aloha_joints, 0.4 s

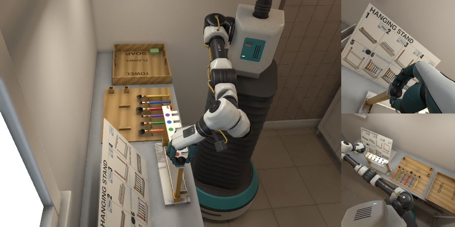R joints 77 -15 32 -42 -101 77, 675 -174 258, 0 0 -100, 29 -96 0, 20, tips 14 29 124, 24 64 125, 6 65 125, -10 41 58, -21 40 53. Torso joints 345. Base. Camera 1276 -101 1016, -72 -15 -68, -25 97 6
[1.341, -0.258, 0.553, -0.730, -1.764, 1.342, 0.21, 0.014, 0.029, 0.124, 0.024, 0.064, 0.125, 0.006, 0.065, 0.125, -0.010, 0.041, 0.058, -0.021, 0.040, 0.053, 0.345, 0.000, 0.000, 0.000]

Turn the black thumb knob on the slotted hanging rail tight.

[1.281, -0.257, 0.685, -0.729, -1.745, 1.189, 0.26, 0.014, 0.026, 0.125, 0.024, 0.067, 0.126, 0.006, 0.068, 0.126, -0.009, 0.041, 0.059, -0.021, 0.040, 0.054, 0.345, 0.000, 0.000, 0.000]
